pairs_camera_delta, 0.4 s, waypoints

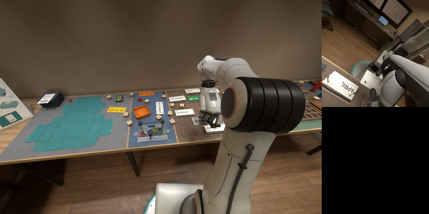R 266 77 673, -1 71 70, 11 70 -71, 30, tips 23 32 158, 23 101 158, 9 64 89, -15 61 80, -32 59 72. Base. Camera 1433, 0 -72 -69

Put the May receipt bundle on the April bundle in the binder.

position x=+35 y=+4 z=-8 rotation rx=-0.2 ry=+1.6 rz=+0.2 grip=-15 thumb thumb_x=+0 thumb_y=+7 thumb_z=-2 index index_x=+1 index_y=-7 index_z=-2 middle middle_x=+0 middle_y=+0 middle_z=+0 ring ring_x=+1 ring_y=+0 ring_z=+0 little little_x=+1 little_y=+0 little_z=+0 | base forward=+0 left=+0 turn_left=+0.0
